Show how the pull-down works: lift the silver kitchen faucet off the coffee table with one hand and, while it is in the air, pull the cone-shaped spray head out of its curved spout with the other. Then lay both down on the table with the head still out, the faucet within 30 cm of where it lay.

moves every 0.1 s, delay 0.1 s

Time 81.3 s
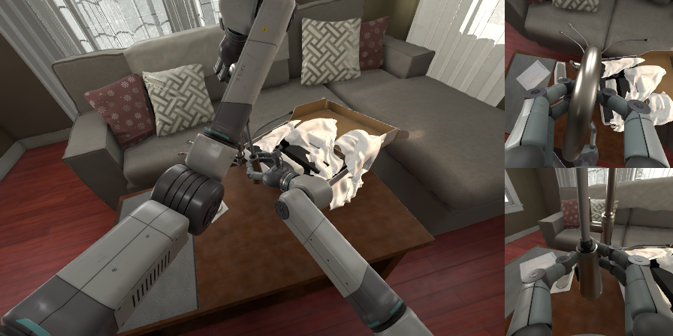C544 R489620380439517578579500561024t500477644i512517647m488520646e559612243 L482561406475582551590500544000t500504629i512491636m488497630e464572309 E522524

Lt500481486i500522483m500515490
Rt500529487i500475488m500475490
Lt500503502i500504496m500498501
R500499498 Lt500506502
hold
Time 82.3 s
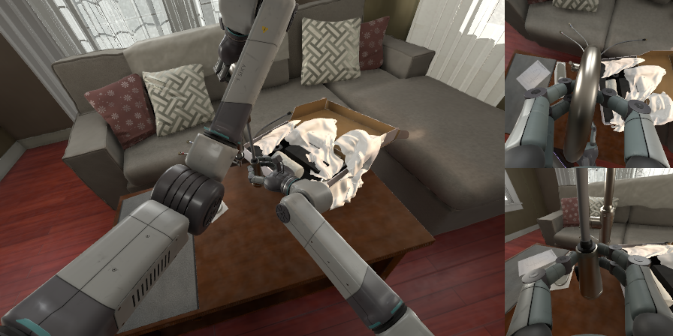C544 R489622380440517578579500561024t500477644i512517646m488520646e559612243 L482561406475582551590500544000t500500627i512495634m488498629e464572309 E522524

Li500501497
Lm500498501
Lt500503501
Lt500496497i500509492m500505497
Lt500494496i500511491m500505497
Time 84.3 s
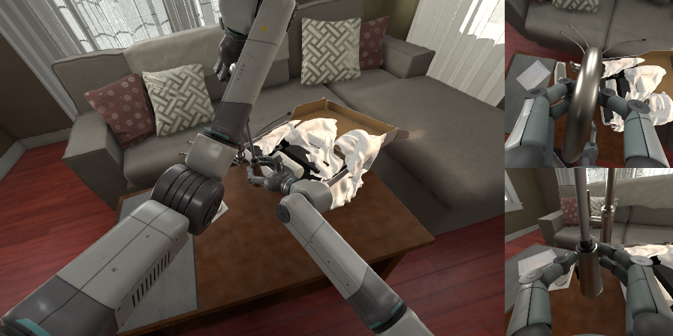C544 R489623380440517578579500561033t500473645i512521647m488524646e559612243 L482560406475582551590500544000t500503628i512492635m488497630e464572309 E522524

Rt500494501i500510500m500507500
Rt500499500
Rt500501500
hold
R502496494
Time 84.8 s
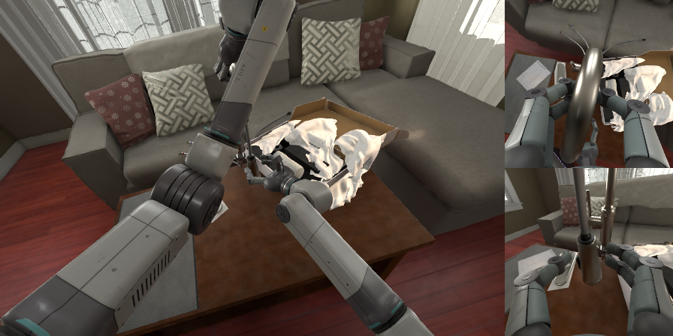C544 R489623380440517578579500561050t500466645i512533647m488532646e559612243 L482560406475582551590500544000t500503628i512492635m488497630e464572309 E522524

R506495489
R513494481
R520492474
R527491470
R533491469
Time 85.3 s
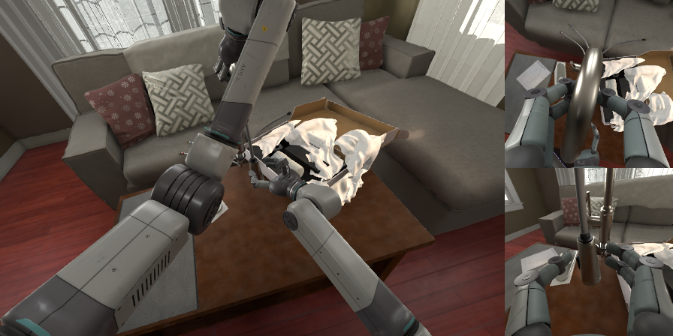C544 R496621372440517578579500561050t500466645i512533647m488532646e566619234 L482560406475582551590500544000t500503628i512492635m488497630e464572309 E522524

R525493477 Le493497503
R512495489 Le482495507
Le473492510
Le471489510
Le474487508
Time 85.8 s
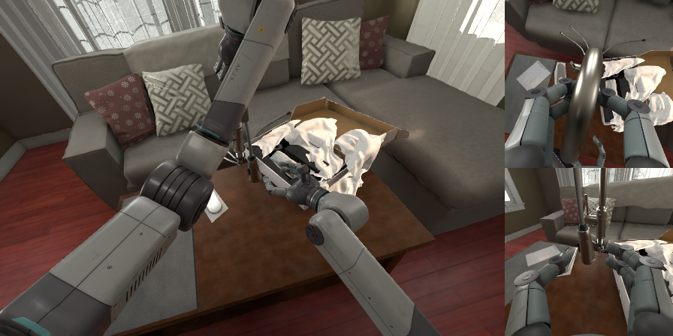C544 R504619365440517578579500561050t500466645i512533647m488532646e571622229 L482560406475582551590500544000t500503628i512492635m488497630e455570312 E522524

R500498498 Le474484507
Le470481508
Le471479507
Le478479505
L501493497e481477503
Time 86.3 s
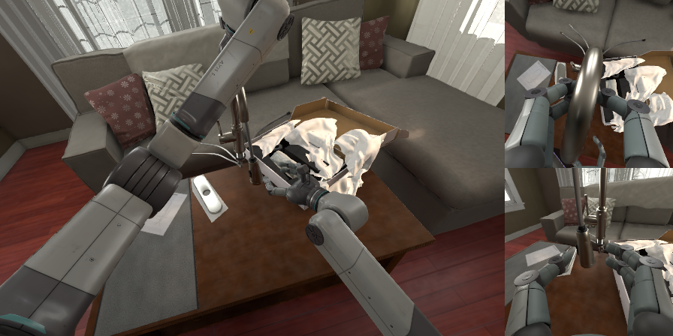C544 R504619365439517578579500561050t500466645i512533647m488532646e572622229 L482560405475582551590500544000t500503628i512492635m488497630e440562316 E522524

R503496497 L501493496e481477502
R519496492 L499498494500502500500e484488501
R538497486e537496491 L496505492499504500500e485502499
R550495484 L493514487498509499500e479515496
R552495484 L489521482497513499500e469522493
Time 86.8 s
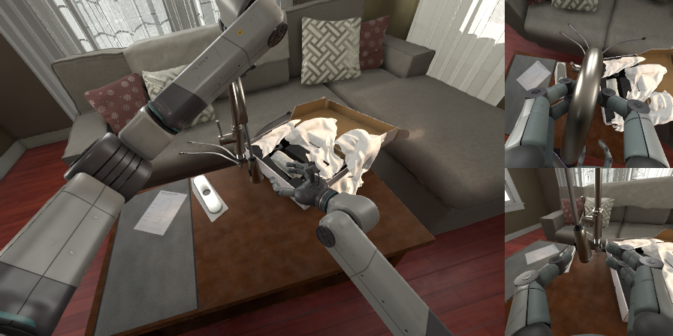C544 R514619362440517578579500561050t500466645i512533647m488532646e584621225 L481563404477582552592500540000t500503628i512492635m488497630e429560316 E522524

R551495485 L485525477496515500500e463524490
R550496486 L486525474496516500500e464521488
R553495486 L487521470495517500500e464518486
R553495486 L488522469494517500500t500497498i500506495m500503498e466514485
R551497486 L489521470494517500500t500496497i500506496m500504498
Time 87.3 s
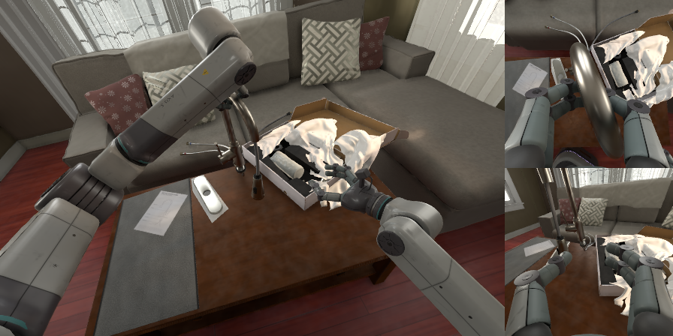C544 R541617355440517578579500561050t500466645i512533647m488532646e608612216 L474576392493586551599501512000t500503628i512495631m488497630e408570310 E522524

R551496487 L489520469494517500500i500506496m500504497
R550496486 L488518469495517501500t500482488i500516489m500514491
R550495486 L488518469495517501500
R546496487 L489519468494517500500
R541496488 L491522467493518500500e472500481
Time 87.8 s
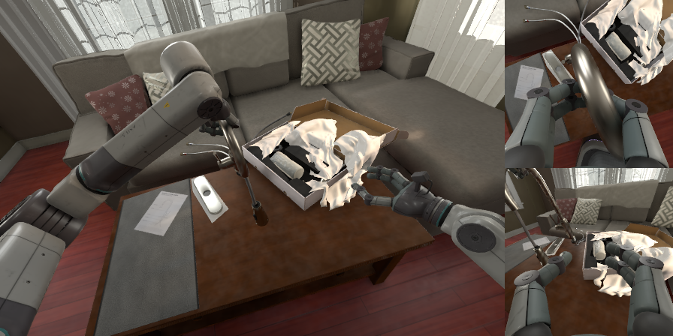C544 R568617349440517578579499561050t500466645i512533647m488532646e622603207 L469587376506590543598502482000t500499627i512497630m488499629e391574300 E522524

R529496491 L498526466494516501500e479500484
R518497494 L507529466494513501500e489504489
R509498497 L517533466494510502500e500511495
L523533470494506502500e509515502
L527534472494504502500
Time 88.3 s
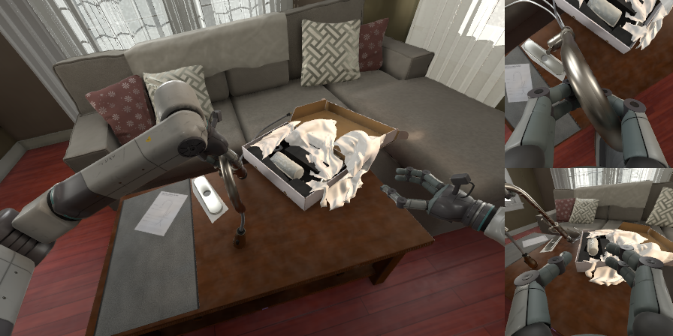C544 R580616346440517578579500561050t500466645i512533647m488532646e623602204 L473603359513594532591501459000t500498626i512498630m488499629e385577294 E522524

R500498500 L529534474495502502500
L531534477496501502500t500487490
L533534480496501502500
L536534483495500502500
L537532488495499501500
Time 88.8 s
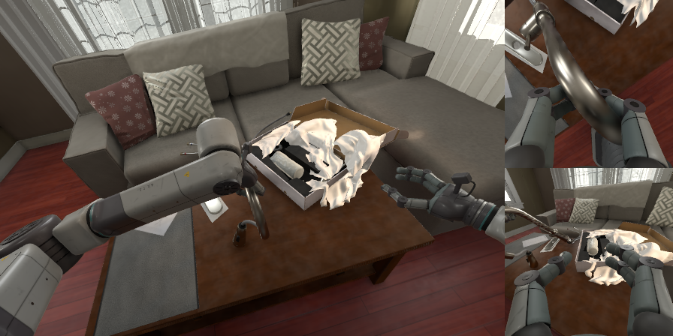C544 R579616346439517578579500561050t500466645i512533647m488532646e623602204 L489621346511596524590501456000t500498626i512498630m488499629e397587297 E522524

L540532492495498501500e539518509
L540532496496498502500e544520507
L538529499497499502500e544520504
L537532499496500502500e543517503
L534531501496501501500
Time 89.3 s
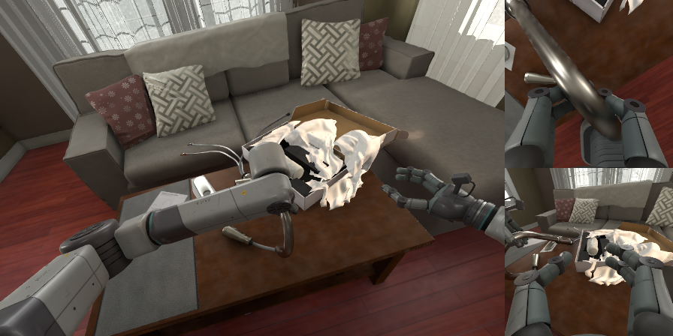C544 R579616346439517578579500561050t500466645i512533647m488532646e623602204 L509638343507598517591501459000t500498626i512498630m488499629e418597300 E522524

L530531502495502501500
L526531504495503501500
L523531505496504502500
L519532506496504502500
L514532507496503501500e526501500
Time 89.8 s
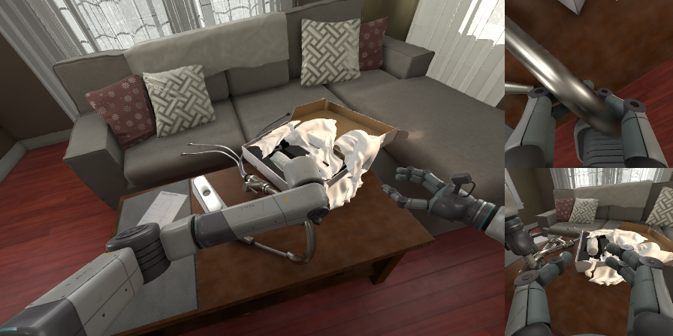C544 R579616346439517578579500561050t500466645i512533647m488532646e623602204 L523656344503600509589501455000t500498627i512498630m488499629e435601300 E522524

L507532508496502501500
L502532508496502501500
L498532509496501501500
L497531509497500501500
L497527507498498500500
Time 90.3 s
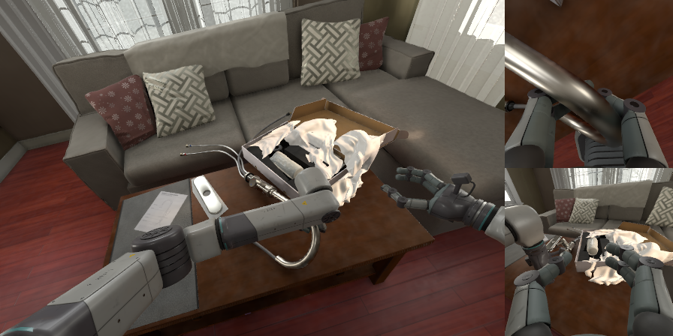C544 R579616346439517578579500561050t500466645i512533647m488532646e623602204 L527673348500600502588501453000t500498626i512498630m488499629e444603298 E522524

L497522505499496500500
L496517504499494500500
L498513503499493499500
L498510502500493499500
R499498499 L498509502500494499500e507499499
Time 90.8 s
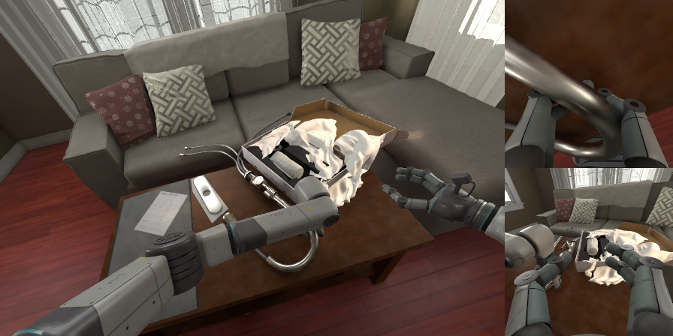C544 R579616346439517578579500561050t500466645i512533647m488532646e623602204 L526684350499600500592501461000t500498626i512498630m488499629e449605296 E522524

L498507502500494499500
L499505502500495499500
L499503500500497500500
hold
hold
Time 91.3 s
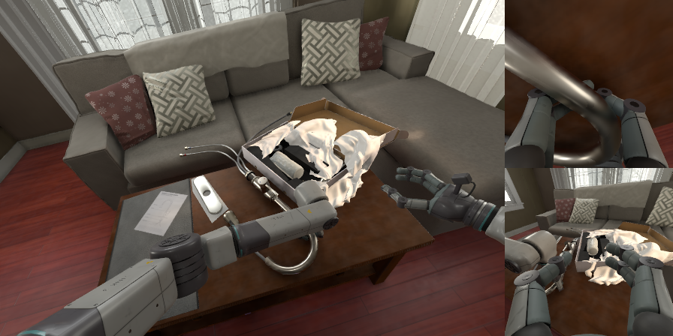C544 R579616346439517578579500561050t500466645i512533647m488532646e623602203 L526689350499600500595501469000t500498626i512498630m488499629e451605295 E522524

hold
hold
hold
R498499501
R497499501
hold
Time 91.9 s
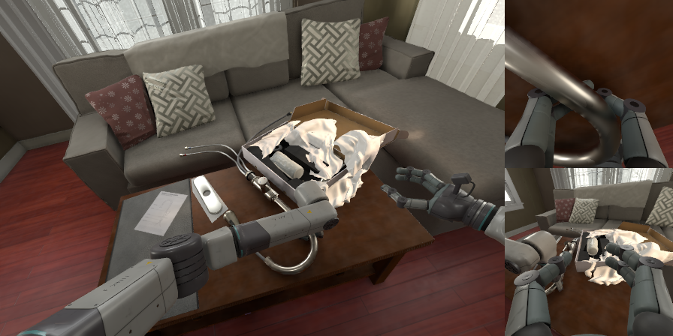C544 R579616346439517578579500561050t500466645i512533647m488532646e623602204 L526689350499600501595501469000t500498626i512498630m488499629e451605295 E522524

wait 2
Lt500492494i500509495m500508495
Lt500499499i500502499m500502499
Lt500501500i500499500m500499500
Lt500501499i500499499
Lt500501499i500498499m500499499
Lt500502499i500498499m500498499
